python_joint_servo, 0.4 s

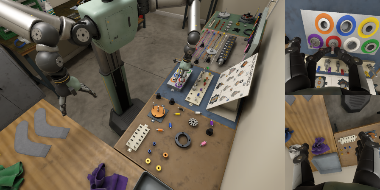R joints 17 131 -13 129 -68 35 35, 324 -456 1267, 0 0 -100, 0 100 0, 126, tips 0 -75 145, 23 74 147, 0 74 147, -23 74 147. L joints 96 52 -124 111 -58 -5 66, 454 270 968, 0 -6 -100, -17 98 -6, 5, tips 0 13 145, 23 -85 142, 0 -10 147, -23 -85 142. Torso joints 893. Base. Camera 822 -515 1789, -46 42 -78, 73 68 -6
right.servo_j([0.295, 2.295, -0.218, 2.259, -1.191, 0.608, 0.618])
right.gripper.move(0.126)
right.move_thumb(0.000, -0.075, 0.145)
right.move_index(0.023, 0.074, 0.147)
right.move_middle(0.000, 0.074, 0.147)
right.move_ring(-0.023, 0.074, 0.147)
left.servo_j([1.674, 0.899, -2.157, 1.939, -1.017, -0.082, 1.159])
left.gripper.move(0.005)
left.move_thumb(0.000, 0.013, 0.145)
left.move_index(0.023, -0.085, 0.142)
left.move_middle(0.000, -0.010, 0.147)
left.move_ring(-0.023, -0.085, 0.142)
torso.move(0.893)
base.move(0.000, 0.000, 0.000)

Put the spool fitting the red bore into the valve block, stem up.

right.servo_j([0.293, 2.288, -0.225, 2.264, -1.187, 0.596, 0.621])
left.servo_j([1.636, 0.879, -2.183, 1.904, -0.966, -0.103, 1.142])
left.gripper.move(0.000)
left.move_thumb(0.000, 0.010, 0.144)
left.move_index(0.023, -0.084, 0.142)
left.move_middle(0.000, -0.006, 0.145)
left.move_ring(-0.023, -0.084, 0.142)
torso.move(0.898)
